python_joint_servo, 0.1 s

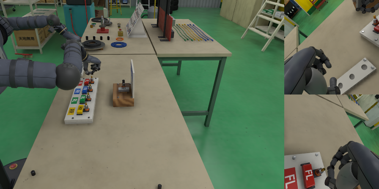R joints 79 2 -90 93 46 -67 58, 488 179 84, 5 4 -100, 77 64 6, 1, tips 18 34 106, 18 57 108, 6 45 63, -10 43 56, -22 42 51. L joints 121 110 -119 126 80 -57 4, 401 419 123, 5 -1 -100, -96 26 -6, 14, tips 17 -27 106, 18 -67 108, 7 -44 74, -10 -40 66, -21 -39 60. Torso joints 654. Base. Camera 478 -925 621, 22 82 -52, 97 -24 3
right.servo_j([1.384, 0.036, -1.567, 1.629, 0.798, -1.164, 1.020])
right.gripper.move(0.001)
right.move_thumb(0.018, 0.034, 0.106)
right.move_index(0.018, 0.057, 0.108)
right.move_middle(0.006, 0.045, 0.063)
right.move_ring(-0.010, 0.043, 0.056)
right.move_little(-0.022, 0.042, 0.051)
left.servo_j([2.120, 1.912, -2.072, 2.199, 1.392, -0.992, 0.068])
left.gripper.move(0.014)
left.move_thumb(0.017, -0.027, 0.106)
left.move_index(0.018, -0.067, 0.108)
left.move_middle(0.007, -0.044, 0.074)
left.move_ring(-0.010, -0.040, 0.066)
left.move_little(-0.021, -0.039, 0.060)
torso.move(0.654)
base.move(0.000, 0.000, 0.000)

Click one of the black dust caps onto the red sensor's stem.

right.servo_j([1.381, 0.032, -1.569, 1.624, 0.797, -1.162, 1.020])
right.gripper.move(0.000)
right.move_thumb(0.020, 0.050, 0.098)
right.move_index(0.022, 0.041, 0.097)
right.move_middle(0.006, 0.044, 0.063)
right.move_ring(-0.010, 0.044, 0.055)
left.gripper.move(0.013)
left.move_index(0.017, -0.067, 0.108)
left.move_middle(0.007, -0.044, 0.073)
